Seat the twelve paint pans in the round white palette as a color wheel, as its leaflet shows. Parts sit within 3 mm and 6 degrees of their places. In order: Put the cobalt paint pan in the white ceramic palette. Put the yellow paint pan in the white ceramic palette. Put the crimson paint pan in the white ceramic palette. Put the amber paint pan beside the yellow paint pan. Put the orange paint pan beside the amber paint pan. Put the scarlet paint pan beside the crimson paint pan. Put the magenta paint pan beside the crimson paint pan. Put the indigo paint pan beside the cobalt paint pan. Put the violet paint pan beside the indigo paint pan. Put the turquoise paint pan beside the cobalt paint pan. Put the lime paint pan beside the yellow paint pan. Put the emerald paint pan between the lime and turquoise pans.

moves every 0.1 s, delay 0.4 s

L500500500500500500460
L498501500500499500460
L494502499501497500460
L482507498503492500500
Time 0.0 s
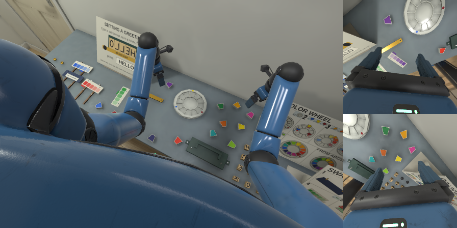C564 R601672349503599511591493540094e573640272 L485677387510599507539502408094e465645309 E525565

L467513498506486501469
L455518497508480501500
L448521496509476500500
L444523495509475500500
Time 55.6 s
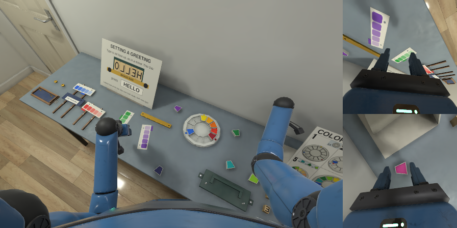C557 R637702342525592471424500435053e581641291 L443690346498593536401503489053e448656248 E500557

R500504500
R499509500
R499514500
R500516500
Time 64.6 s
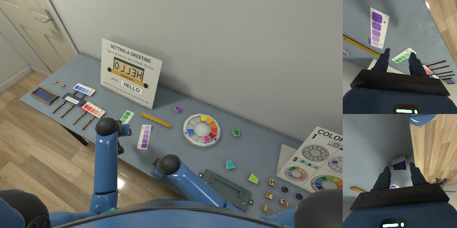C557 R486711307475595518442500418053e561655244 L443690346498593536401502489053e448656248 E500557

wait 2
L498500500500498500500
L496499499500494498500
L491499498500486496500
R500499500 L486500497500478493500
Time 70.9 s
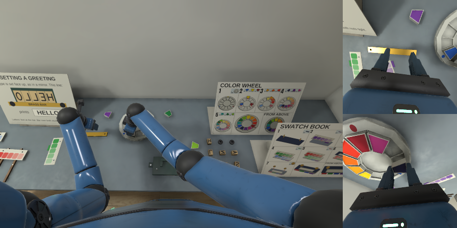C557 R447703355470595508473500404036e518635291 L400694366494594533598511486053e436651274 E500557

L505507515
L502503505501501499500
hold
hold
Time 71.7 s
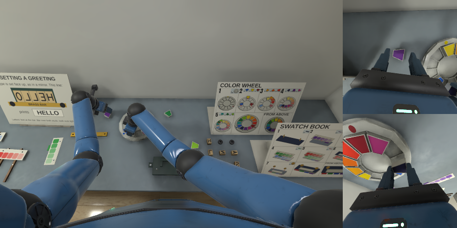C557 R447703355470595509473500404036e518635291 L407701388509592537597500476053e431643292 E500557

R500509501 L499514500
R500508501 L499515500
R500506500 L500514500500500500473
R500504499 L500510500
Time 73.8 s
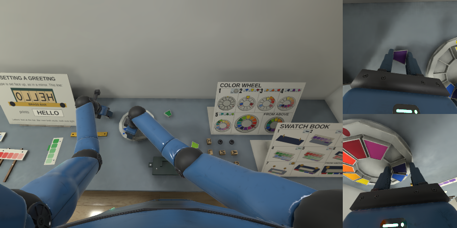C557 R447709356470595509473500404053e516634293 L407711388509593537597500476036e430642294 E500557

R501485500 L501484499500501500500
R504473500500500499500 L503472498500502500500
R513466499501503498500 L510469493499505503500
R526465498503506498500 L521475485497512507500
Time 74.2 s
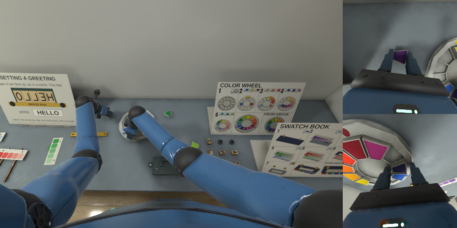C557 R447707355470595509473500404053e517634292 L407709388509593537597500476036e430642293 E500557

R541473496504509497500 L532484478497519511500
R552485496505511497500 L541493473498524513500
R559494496505512497500 L547499470499527512500
R561499495504512498500 L549501469499529509500
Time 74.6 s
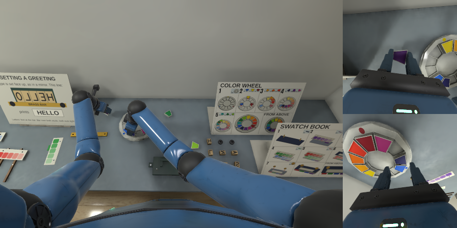C557 R453695355472595512468503405053e522639288 L412698385507594535594505467036e434644289 E500557

R560501495503512499500 L550503468498531503500
R559501495503512499500 L550505468496532496500
R559501495502513499500 L549508469494531490500
R560501494501513499500 L545513471493528485500
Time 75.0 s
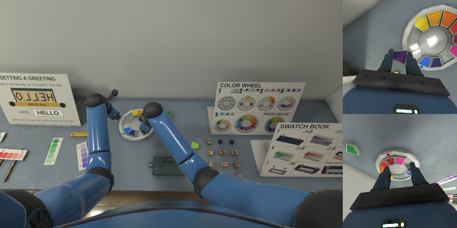C557 R480690353479595524451511414053e535649276 L433696371505595531568519429036e442651276 E500557

R561501494500512498500 L534513478493521486500
R561501494500512498500 L520509487495513491500
R560500494500512498500 L510505494498506495500
R560500494500512498500
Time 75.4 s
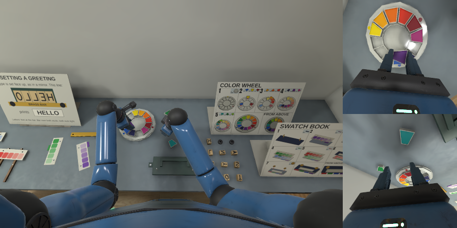C557 R507690351485594530436514425053e548654264 L454700358530594515533505406036e445653270 E500557

R560501494500512498500
R560501494501512498500
R557500495502512498500
R551500495502511498500
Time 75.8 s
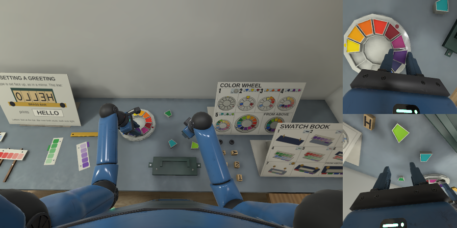C557 R533690348492594532424515437053e554655255 L458702355537592510525500403036e445653270 E500557

R539500497502508498500
R523501498501505498500
R510500499501502499500
R503500500
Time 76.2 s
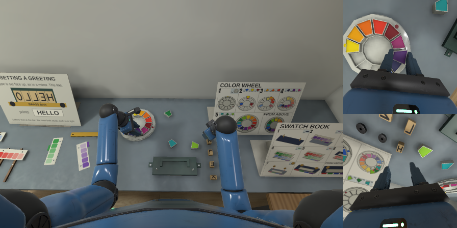C557 R554690346499594535415518450053e556656249 L457702355537592510525500403036e445653270 E500557

hold
hold
hold
L501502500
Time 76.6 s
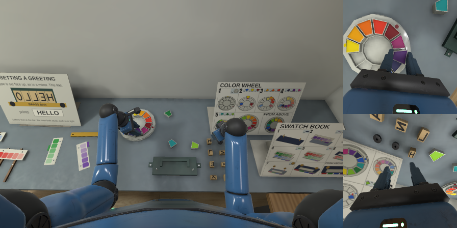C557 R561690346502593536414519454053e556656247 L458702355537592510525500403036e445653270 E500557

L501506500
L500508500
L500509500
L501508500
L501507500
L500504500
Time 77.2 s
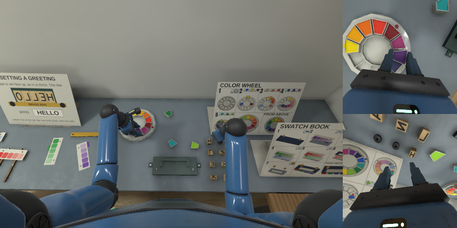C557 R561691346502593536414520454053e556656247 L458704355537592510525500403036e445653270 E500557

L499503499
L499502500
L500502500
hold
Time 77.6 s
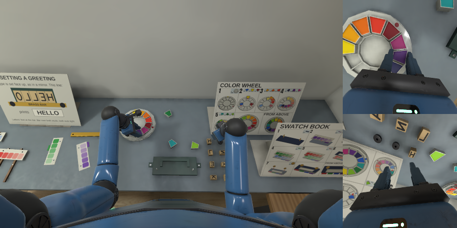C557 R561691346502593536414520454053e556656247 L458707356537592510525500403036e445653271 E500557

hold
L501500500500501500517
hold
L500500500
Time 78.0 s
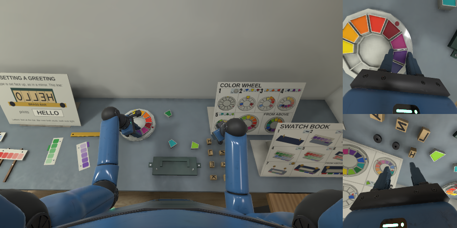C557 R561691346502593536414520454053e556656247 L458708356537592510525500403036e445653270 E500557

hold
hold
hold
L500498499
